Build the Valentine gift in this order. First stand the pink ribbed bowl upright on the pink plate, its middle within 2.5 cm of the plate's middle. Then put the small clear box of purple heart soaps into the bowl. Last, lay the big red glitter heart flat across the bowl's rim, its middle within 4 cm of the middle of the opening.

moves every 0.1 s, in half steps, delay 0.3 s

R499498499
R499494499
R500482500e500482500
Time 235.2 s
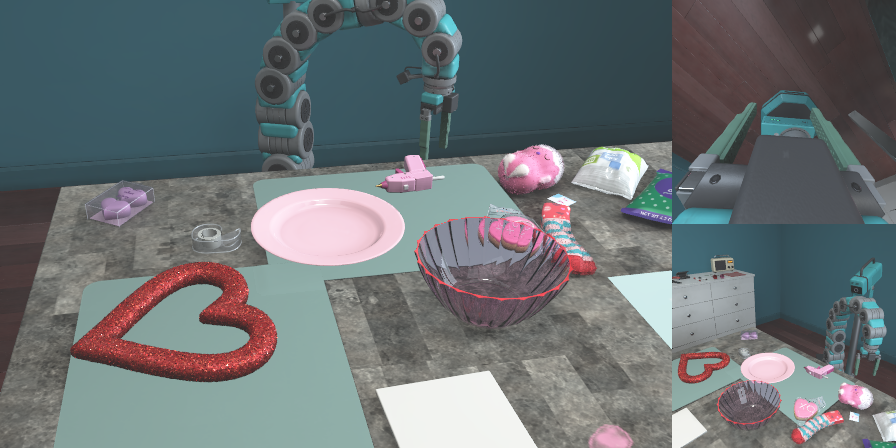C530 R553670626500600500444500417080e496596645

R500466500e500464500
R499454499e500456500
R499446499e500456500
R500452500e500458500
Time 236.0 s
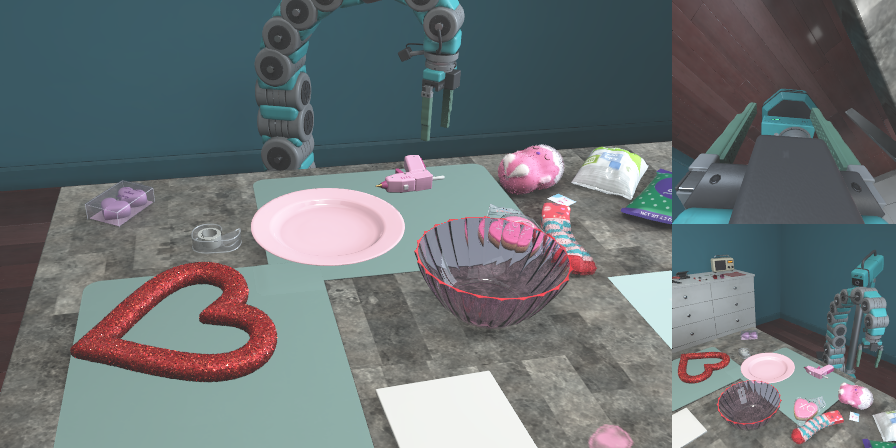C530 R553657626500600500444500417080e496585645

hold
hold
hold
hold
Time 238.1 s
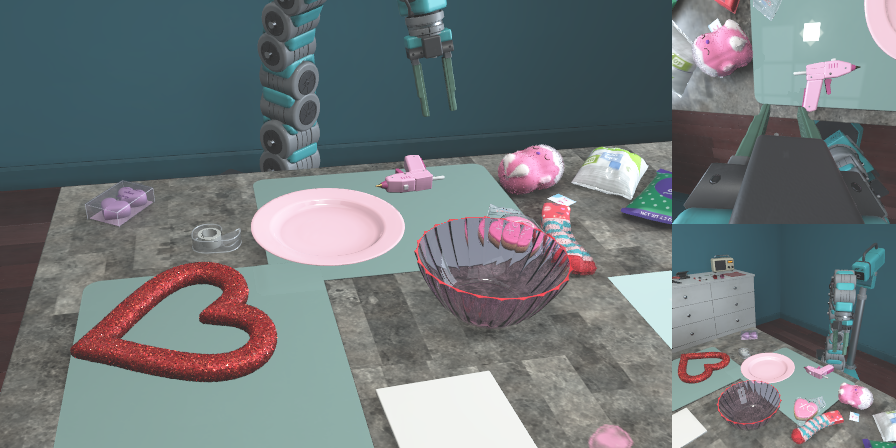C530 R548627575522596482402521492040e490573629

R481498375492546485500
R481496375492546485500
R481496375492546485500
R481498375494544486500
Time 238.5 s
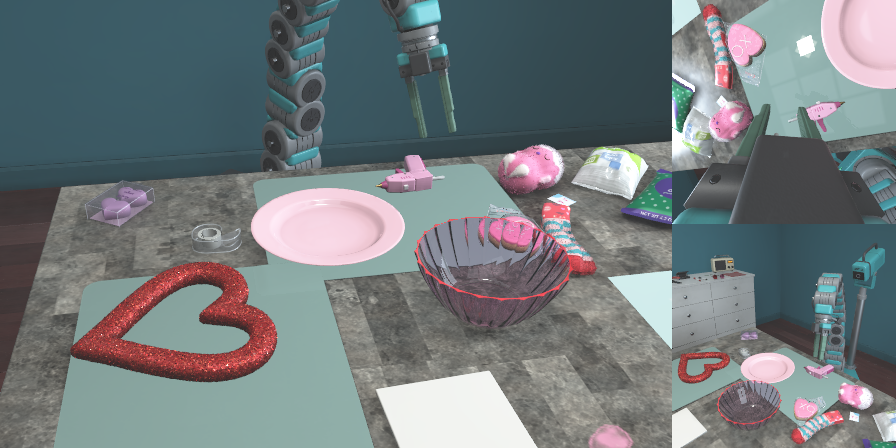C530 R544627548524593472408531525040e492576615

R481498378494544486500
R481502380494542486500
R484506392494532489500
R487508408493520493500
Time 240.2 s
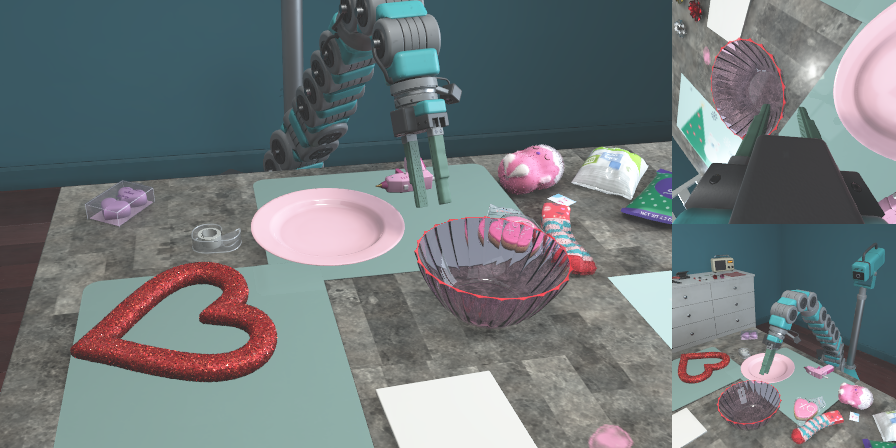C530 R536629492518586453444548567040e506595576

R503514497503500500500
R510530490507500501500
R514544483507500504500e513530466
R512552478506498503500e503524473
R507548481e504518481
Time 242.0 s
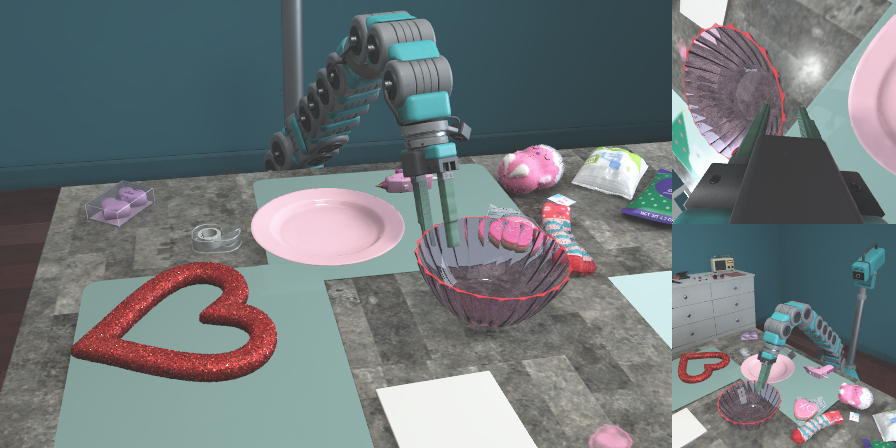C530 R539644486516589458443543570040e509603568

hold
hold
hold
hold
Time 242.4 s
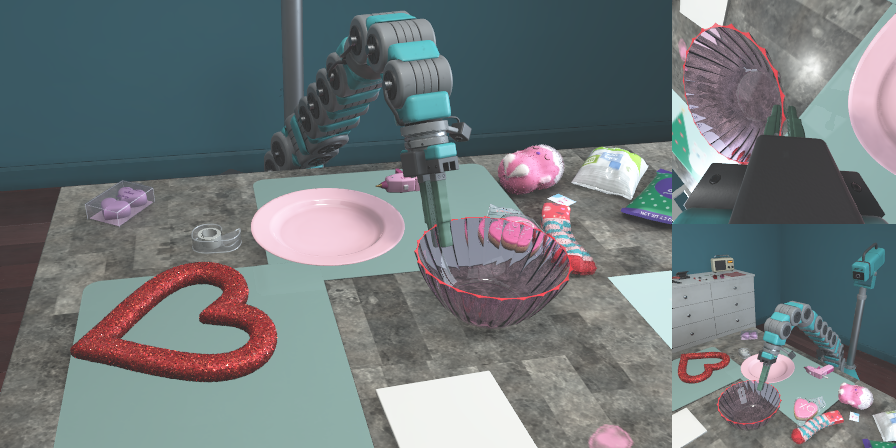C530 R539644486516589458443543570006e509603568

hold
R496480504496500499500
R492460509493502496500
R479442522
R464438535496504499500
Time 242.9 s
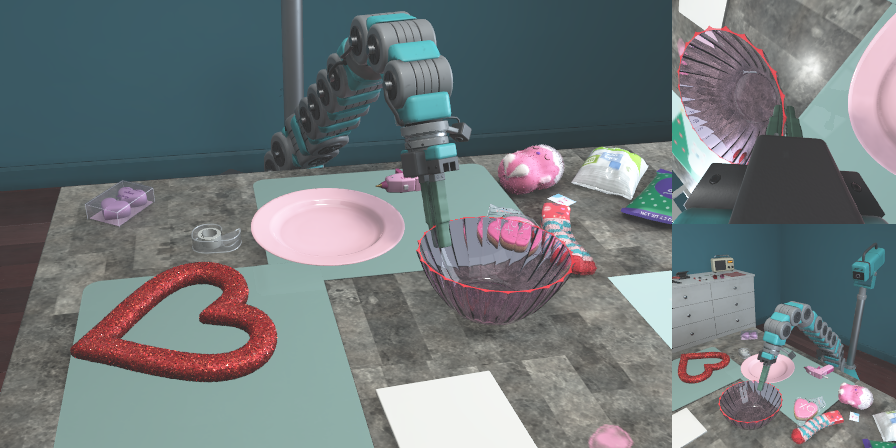C530 R539644486516589458443543570005e509603568

R446454551501506501500
R433472566506508503500
R429488570509510503500
R430492571507510501500
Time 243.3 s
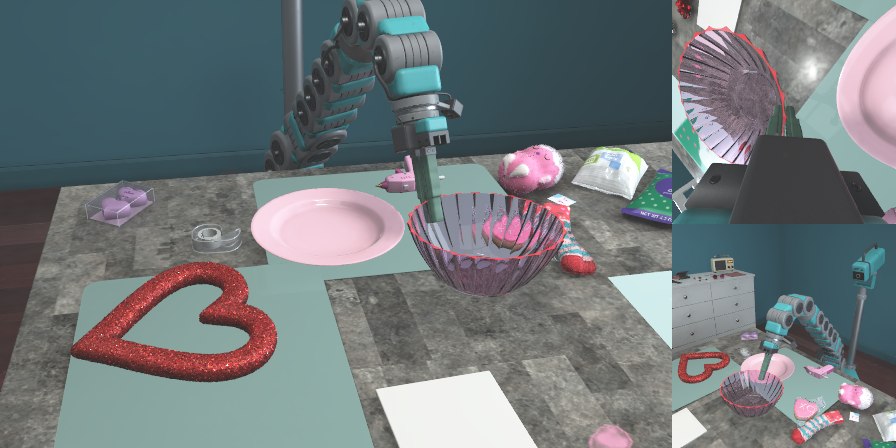C530 R535634490517588455445546569005e505597574

R430494569504510501500
R420496576503512503500
R414496586504514501500
R409494588503514500500
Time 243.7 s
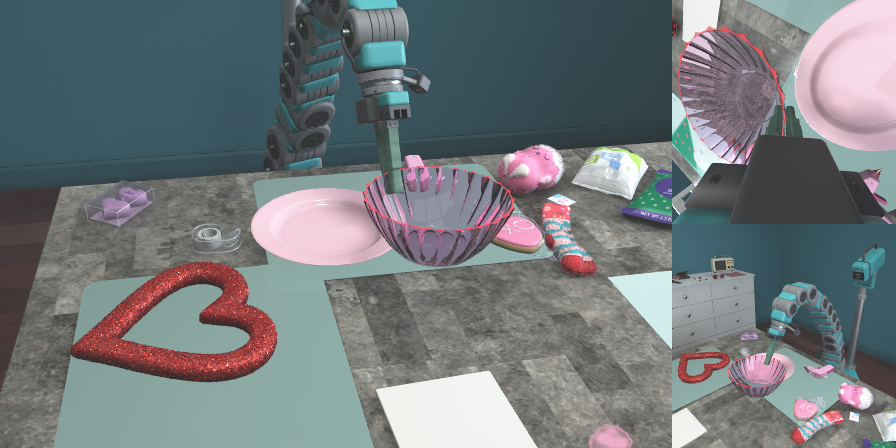C530 R520630504512590458449542575005e493585589

R411498586503512500500
R420510579504510501500
R434518564504508501500
R453522544
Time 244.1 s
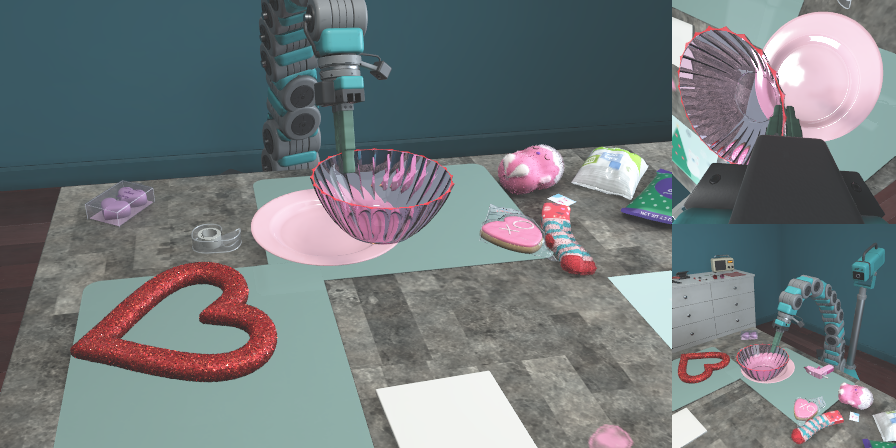C530 R502630522507590458456541580005e478577609

R471524528
R488514513
hold
R500500500500502500500
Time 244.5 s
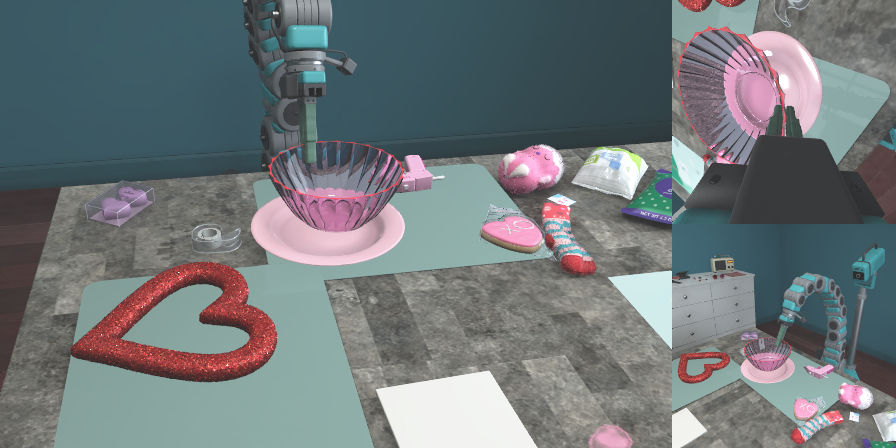C530 R487634537504591459460539583005e468576623

hold
hold
hold
hold
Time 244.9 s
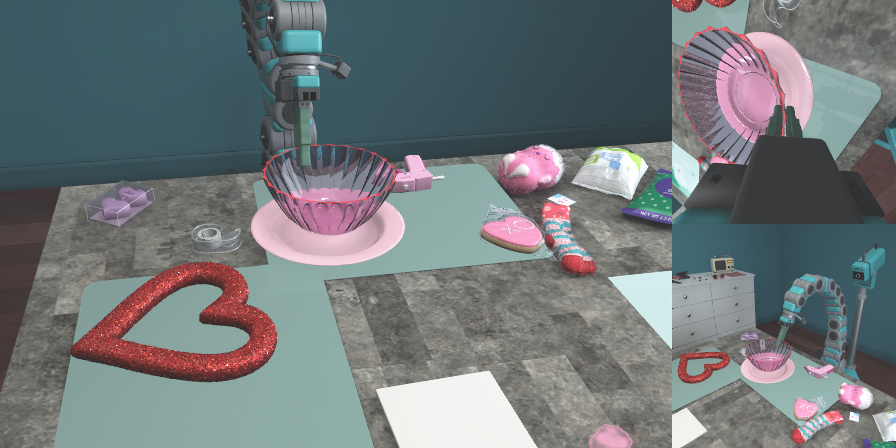C530 R486636538504592460461538584005e467576625

hold
R500500497
hold
R500500500
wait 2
R499510499499500499500
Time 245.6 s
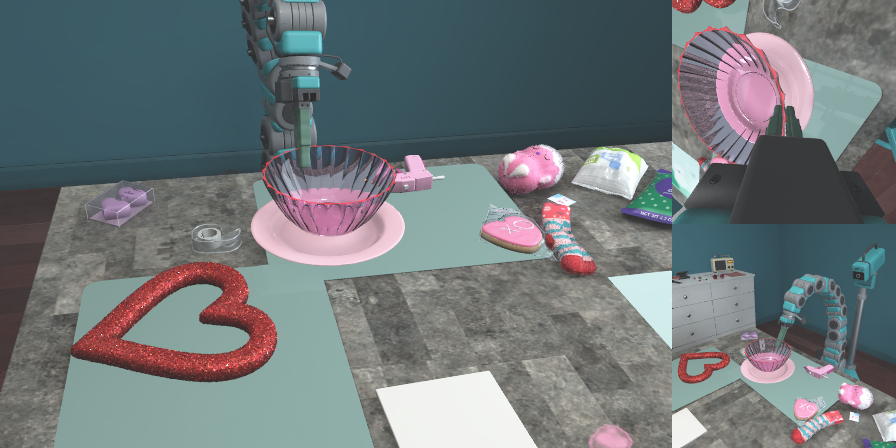C530 R486637538504592460461538584005e467576624

R497522497
R497526497498500496500
R497524497500500497521
R497514500
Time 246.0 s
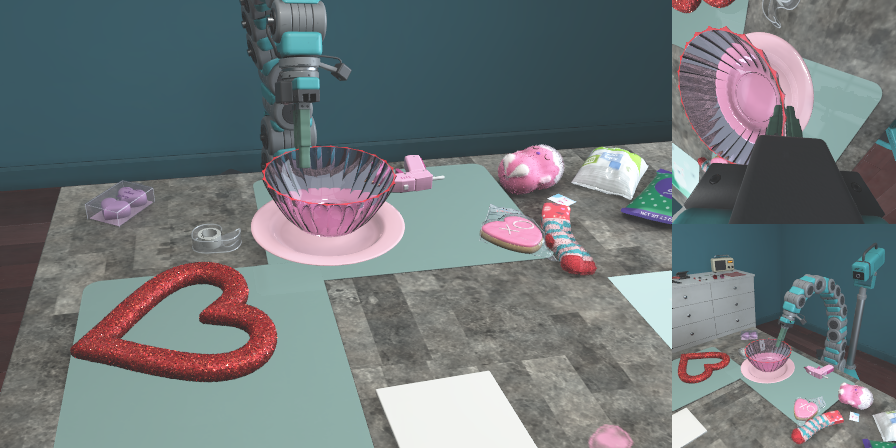C530 R485638538504591460461538584005e466577625

R500504500
hold
hold
hold
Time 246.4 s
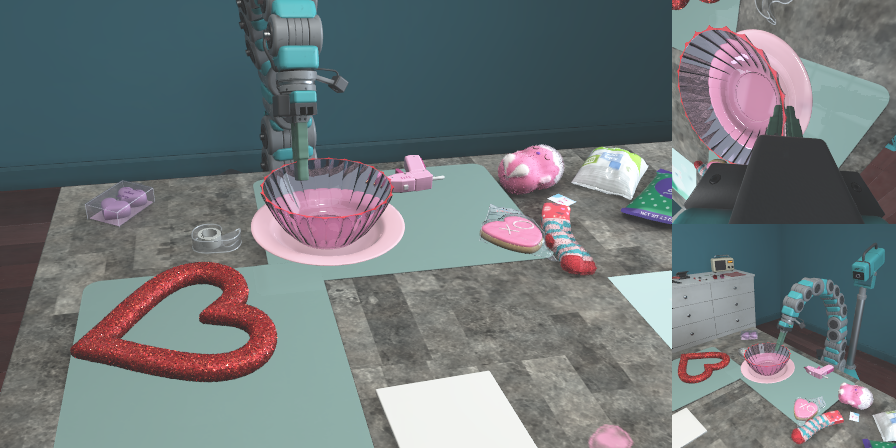C530 R485643537505591460462539584005e465578624

hold
hold
R499484507
R496468516
R491448524500498500500
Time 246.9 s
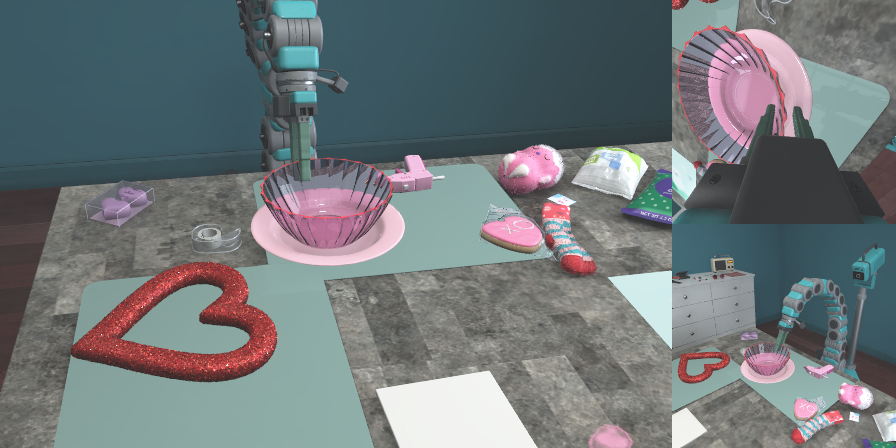C530 R485643537505591460462539584026e465578624

R478436526501494501540
R443444517504484507540
R405468507508474515540
R382488497509468520540
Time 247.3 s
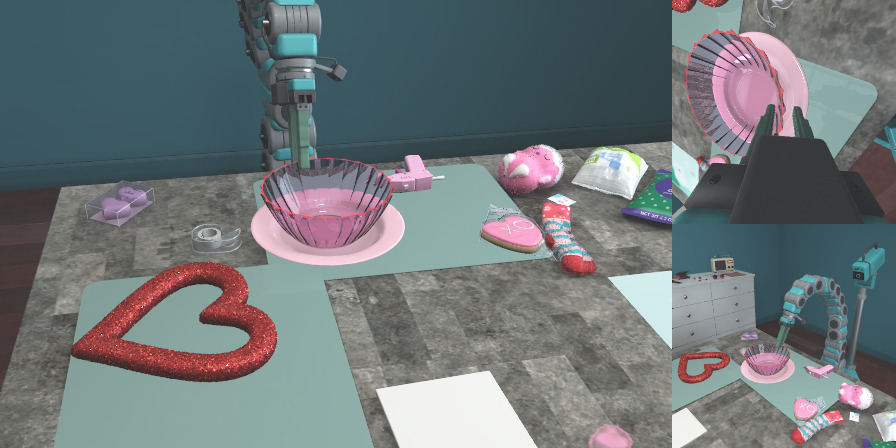C530 R484636541505591460461539583026e464576627

R379500491511466521540
R377504488512466522534
R378504490512466522500
R377502488509466522500
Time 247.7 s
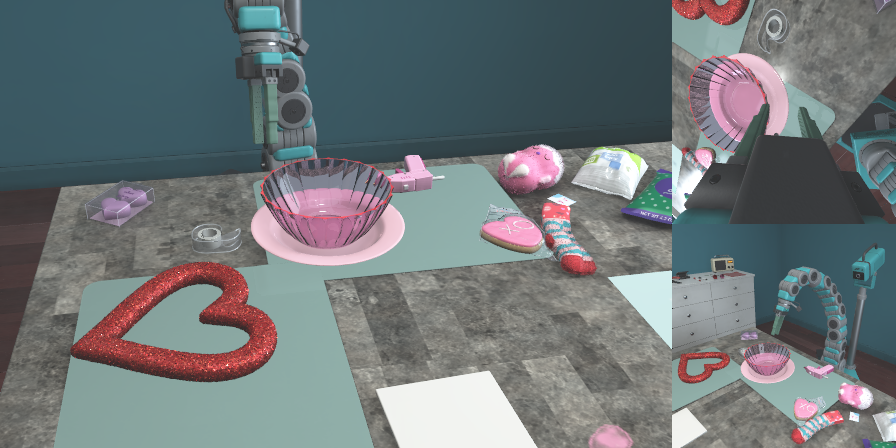C530 R466628543504593465444532576046e454575626

R375506490509466522500
R378512490509468522500
R382520491508472518500
R401536492506480514500
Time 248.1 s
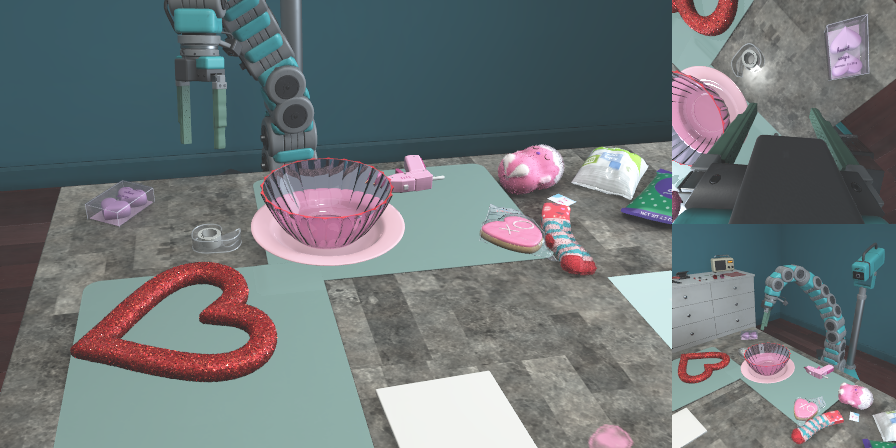C530 R439629541499596473422516560080e446578617

R422544493503488511500
R450542497
R470532500
R487514499
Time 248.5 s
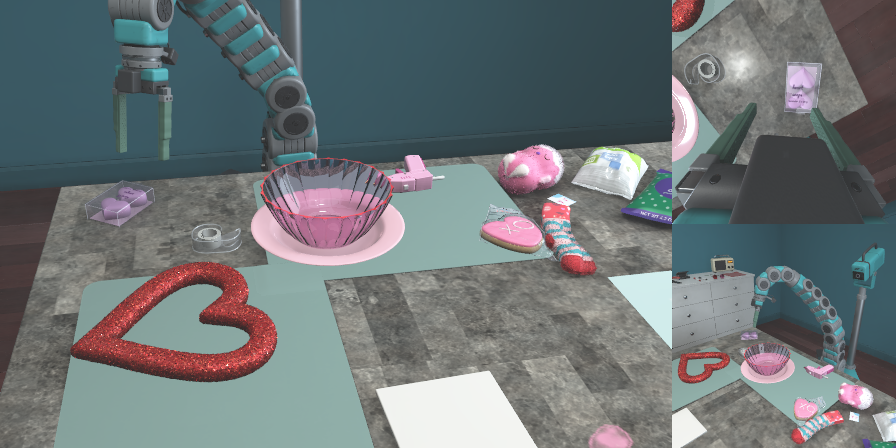C530 R415634539493597478410503543080e439583609

hold
hold
hold
hold
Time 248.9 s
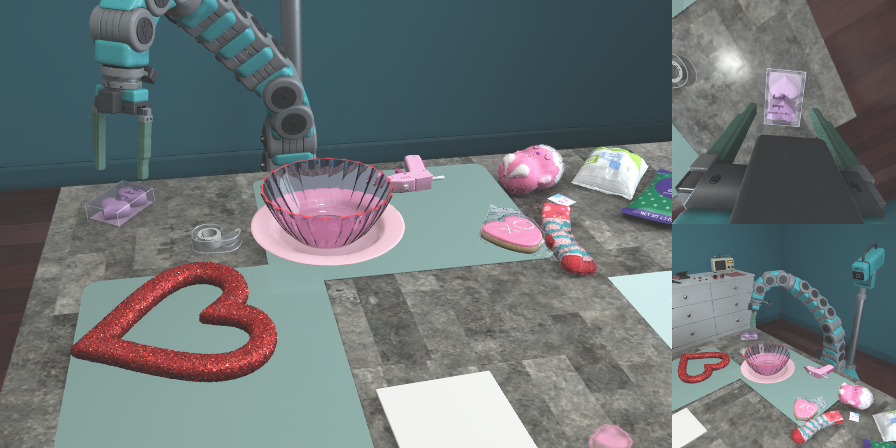C530 R407641538491597478409501541080e435586608

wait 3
R501514499
R500530494
R497544492
R495550487
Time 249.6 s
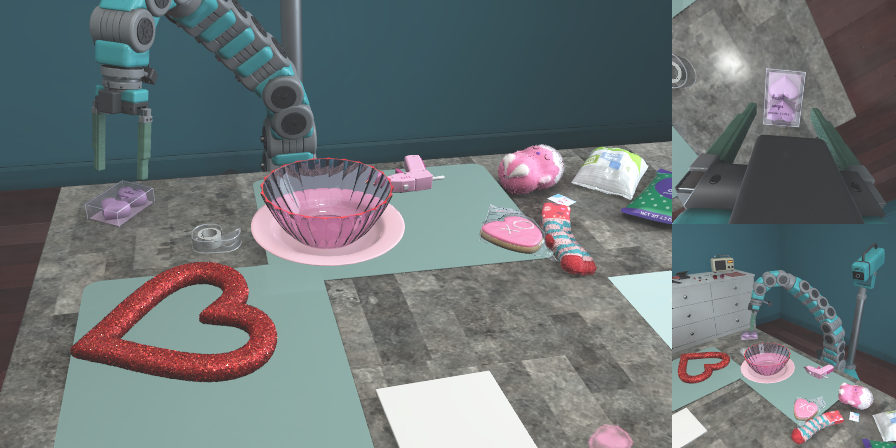C530 R407641538491597478409501541080e434586609

R497548489
R498538493
R498518496
hold
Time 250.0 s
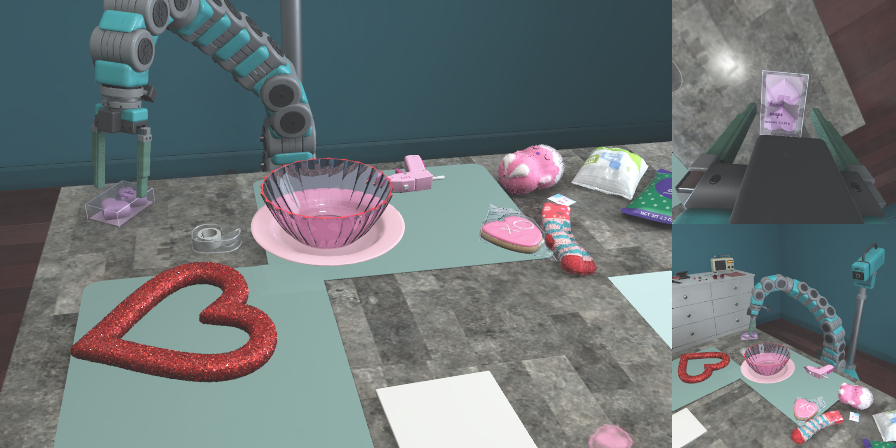C530 R406650536491597478409500541080e431589609

hold
R503498500500500500494
hold
hold
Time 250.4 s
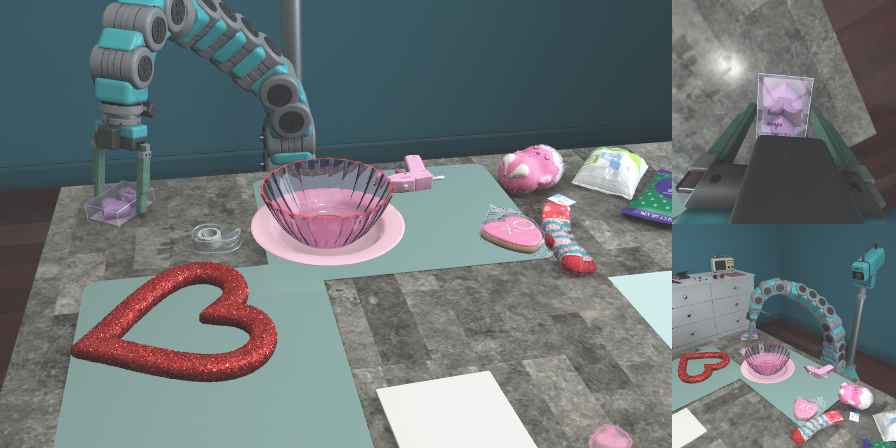C530 R405655535491597478409501541080e429591608

hold
R501500501500500500494
hold
R501498501499500501494
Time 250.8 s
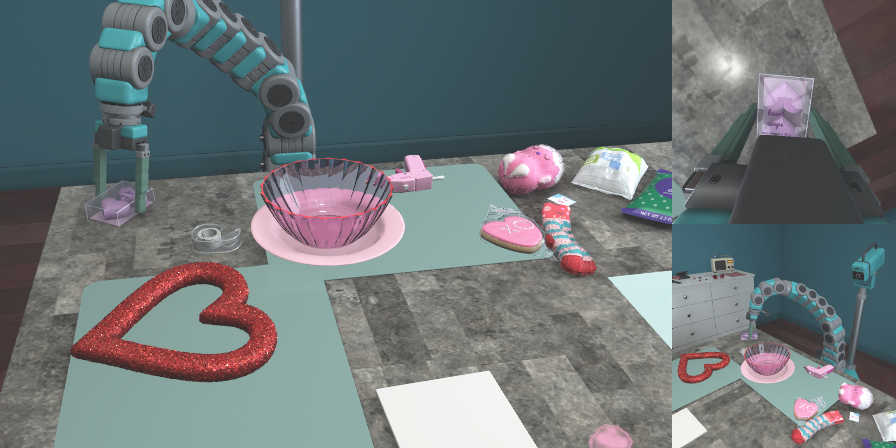C530 R405655535491597478409501541074e429591608

hold
R501498501501500501494
hold
hold
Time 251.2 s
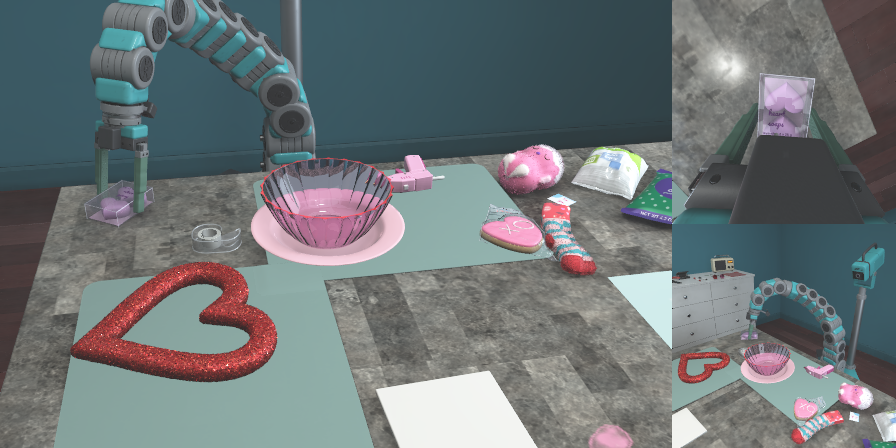C530 R405655535490597477409500541067e429591609

hold
R503484503
R506466503
R516444501500498500500
R532432498
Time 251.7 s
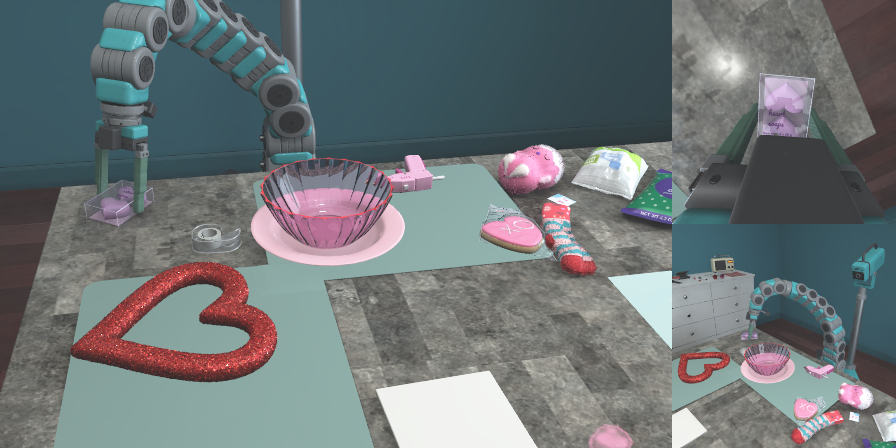C530 R405655535490597478409500541067e430591608

R566436491500494500500
R593442480499492501500
R605450478500492500500
R608456478501492499500
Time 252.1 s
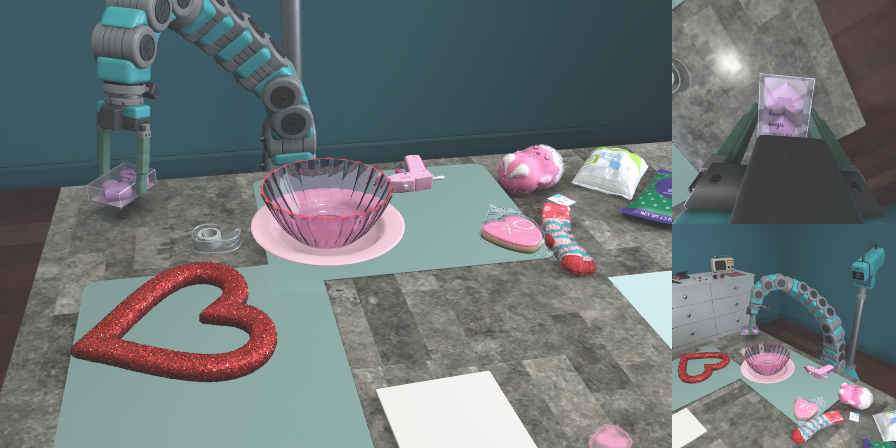C530 R409645535491597478408500540067e435587607

R610458477500492500500
R611464478497490500500
R614470481497490500500
R617478481496490499500
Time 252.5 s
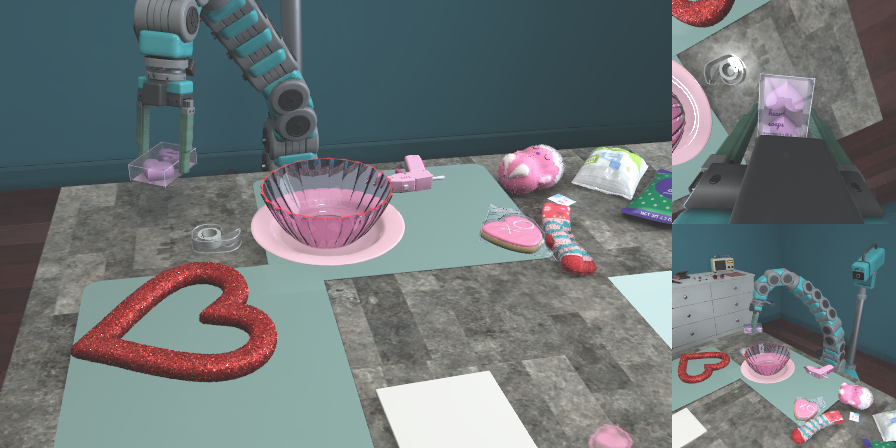C530 R430633531492597477406500535067e449582602

R620488481496490499500
R617496484496490499500
R615500482496490499500
R614504484497490497500
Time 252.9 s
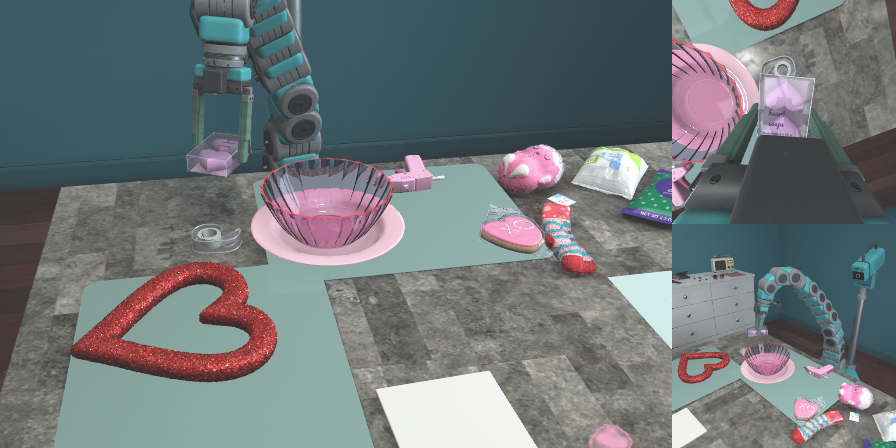C530 R456627525493597475404500528067e464580599

R600526484501492499500
R582546483504494498500
R555562486504496498500
R531568491504498498500
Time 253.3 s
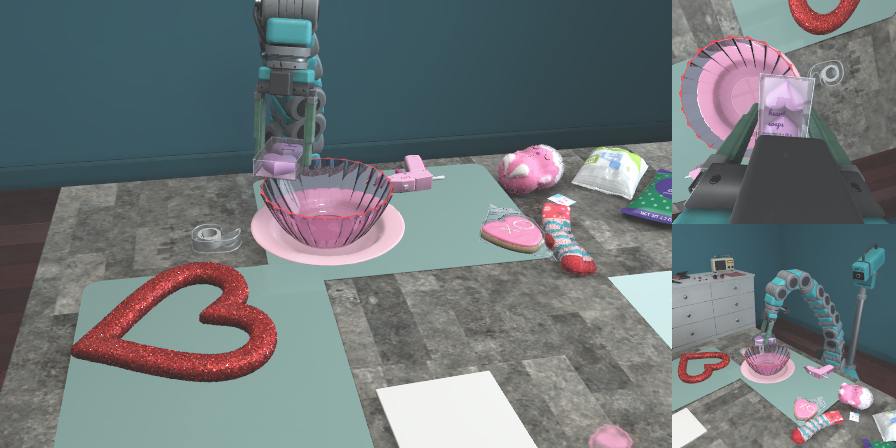C530 R481627521495596473402501520067e478580596

R515556495
R506536497
R501518499
hold
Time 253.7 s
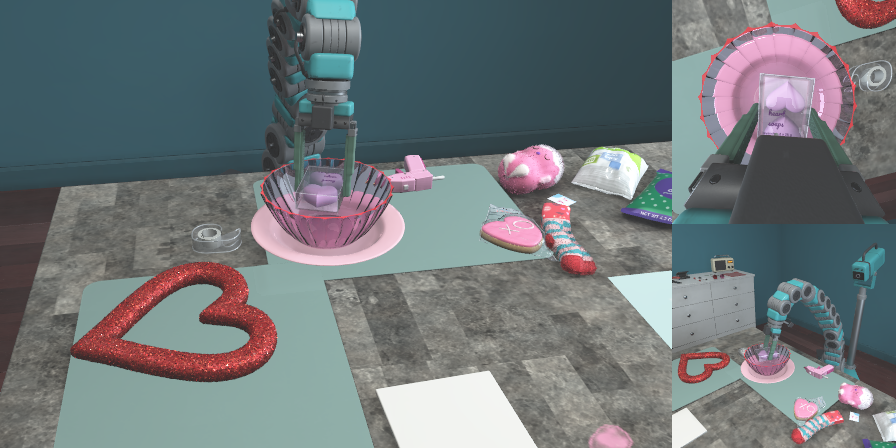C530 R495641517496597476402500518067e484584591

hold
hold
hold
hold
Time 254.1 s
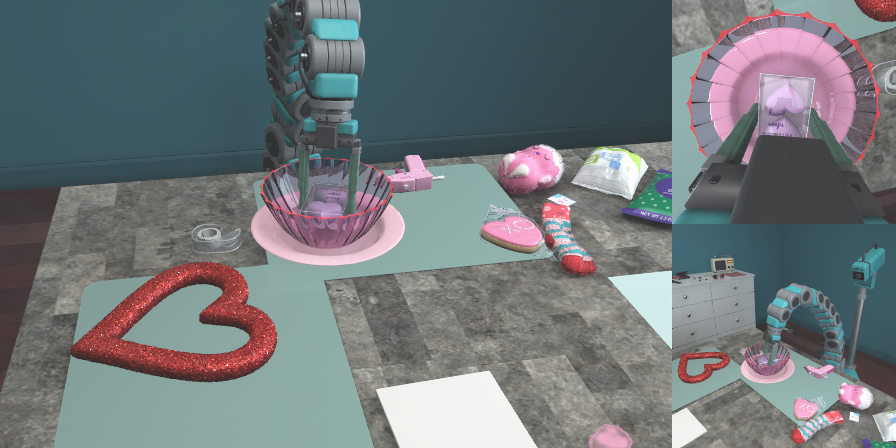C530 R496646517496597476402501517067e483585591

R497498503
R496496502
R496496502
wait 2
R500510503
R500522503500500503500
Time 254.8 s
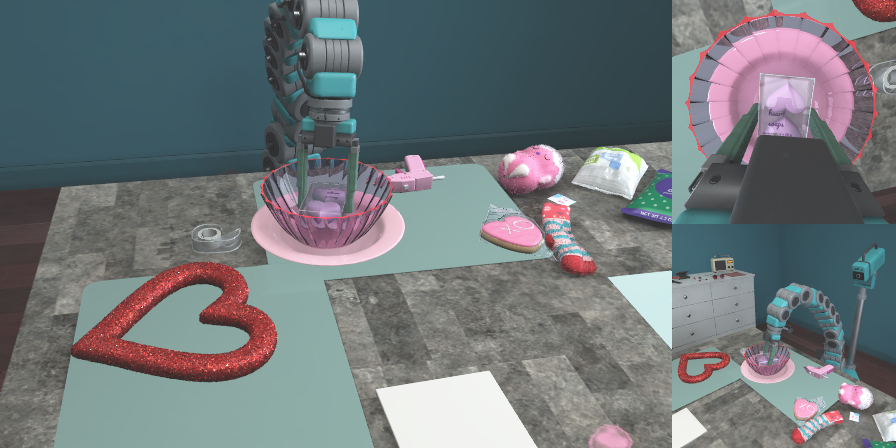C530 R495646517496597476402501517067e482585591

R499528501
R500526500500500500513
R499512501
R499502501
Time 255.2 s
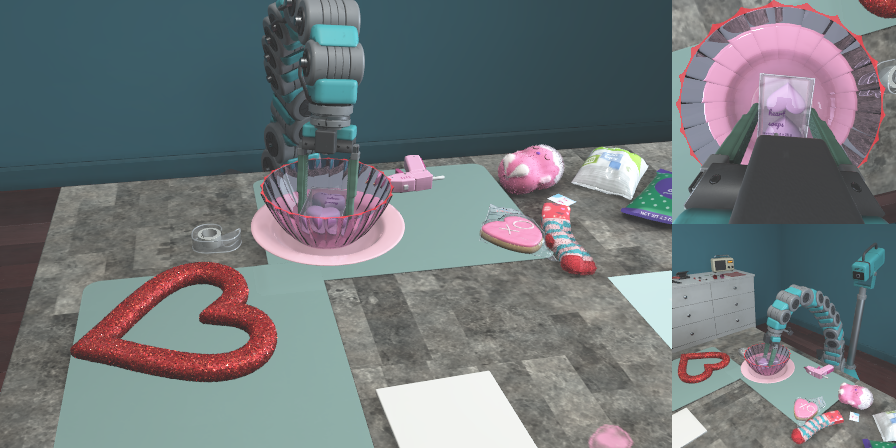C530 R495649517495597476402499517067e482586591

hold
hold
hold
hold
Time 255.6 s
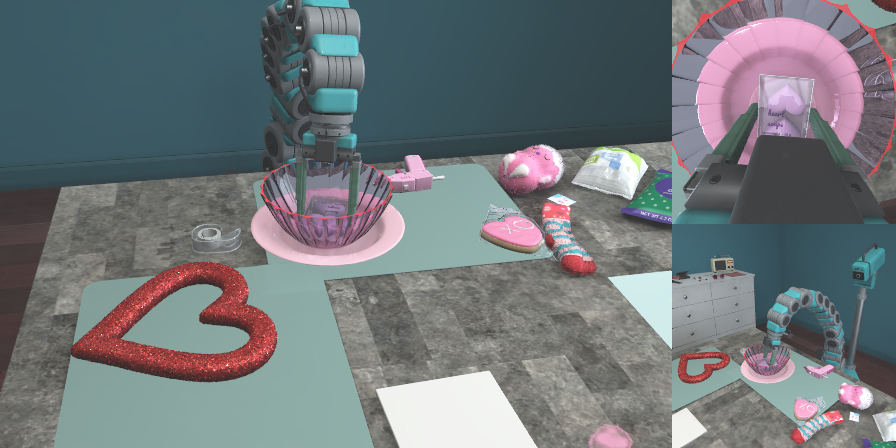C530 R495652517495597476402500518077e481586591

hold
R500484506
R500464511
R502442516
R500426514499500501494
R487416507496502502500
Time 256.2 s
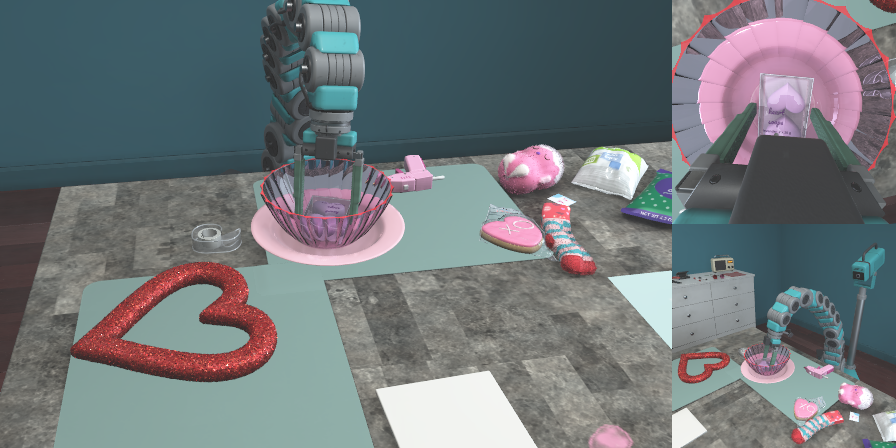C530 R496650517495597477402500517080e482586591

R469414490490504502500
R438444461487508502500
R416484435487512505500
R406504422486512506494
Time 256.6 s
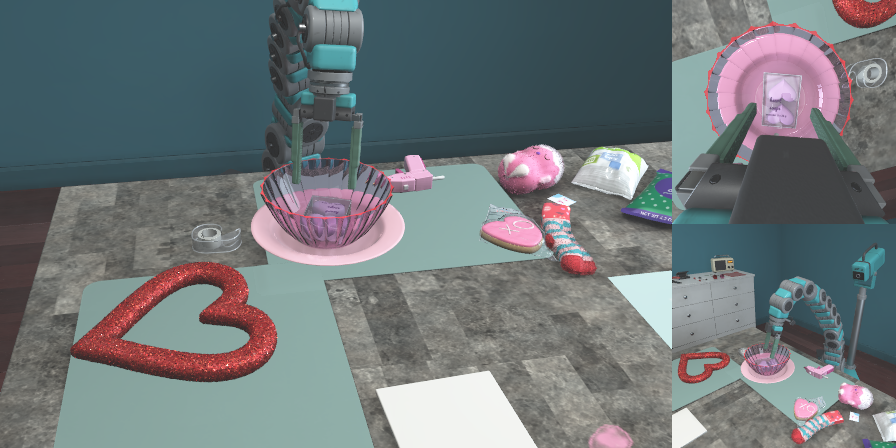C530 R494633519495596474402500518080e484583593

R404502421483512506500
R404502424482512508494
R406506422482512508500e479534453
R404500421480512506500
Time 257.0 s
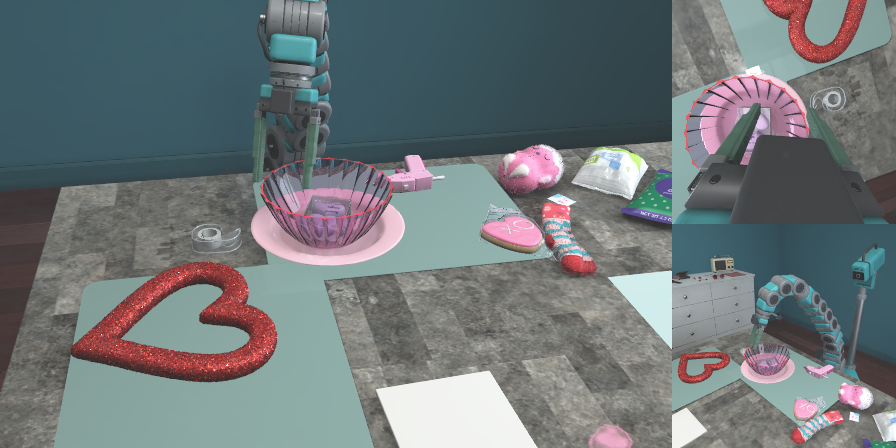C530 R476629505490594466403499526068e482585586

R406504419480512506500
R406512422482512505500e469546443
R411522428485512505500e456538453
R425532440489508503497e458536466
